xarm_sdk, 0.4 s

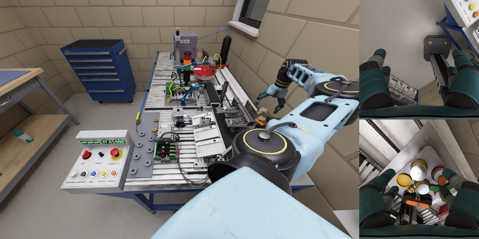R 122 -783 131, 1 -3 -100, -100 -9 0, 82, tips 19 -49 131, 19 49 131, -19 49 131, -19 -49 131. L 379 300 305, 0 0 -100, 0 -100 0, 112, tips 19 66 131, 19 -66 131, -19 -66 131, -19 66 131. Base. Head -46 46. Camera 108 -59 567, 49 -50 -72, -72 -70 0
right.set_servo_cartesian([121.7, -783.3, 130.6, -179.8, -1.5, -85.0])
right.set_gripper_position(622)
right.move_thumb(18.9, -49.4, 131.2)
right.move_index(18.6, 48.6, 130.9)
right.move_middle(-18.6, 48.6, 131.0)
right.move_ring(-18.6, -49.1, 131.5)
left.set_servo_cartesian([378.8, 299.5, 304.5, -179.9, 0.1, 0.0])
left.set_gripper_position(850)
left.move_thumb(18.6, 66.1, 131.0)
left.move_index(18.6, -66.1, 131.0)
left.move_middle(-18.6, -66.1, 131.0)
left.move_ring(-18.6, 66.1, 131.0)
base.move(0.0, 0.0, 0.0)
head.move(-45.8, 45.8)

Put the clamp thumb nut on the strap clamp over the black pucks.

right.set_servo_cartesian([121.3, -776.3, 130.5, -179.5, -2.7, -65.7])
right.set_gripper_position(636)
right.move_thumb(19.0, -49.3, 130.8)
right.move_index(18.6, 49.4, 131.0)
right.move_middle(-18.6, 49.5, 130.9)
right.move_ring(-18.6, -50.0, 131.4)
left.set_servo_cartesian([378.8, 299.7, 304.4, -179.9, 0.1, 0.0])
